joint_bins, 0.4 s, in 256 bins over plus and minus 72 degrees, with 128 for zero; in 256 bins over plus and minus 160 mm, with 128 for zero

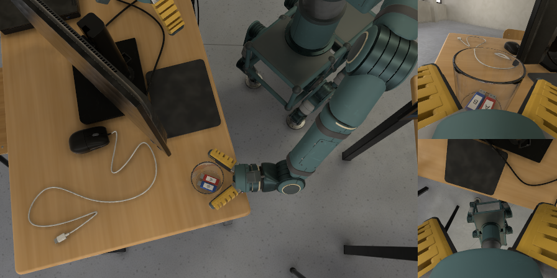R joints -21 46 -9 81 -15 59 22, 619 -60 1088, 0 0 -100, 0 -100 0, 87. L joints 24 88 -8 54 109 69 24, 744 229 839, 77 -64 0, -64 -77 0, 87. Torso joints 187. Camera 815 366 1643, -17 -25 -95, -75 66 -4

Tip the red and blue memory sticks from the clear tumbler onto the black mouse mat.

128 128 128 128 128 128 128 254 128 128 128 128 128 128 128 137 128
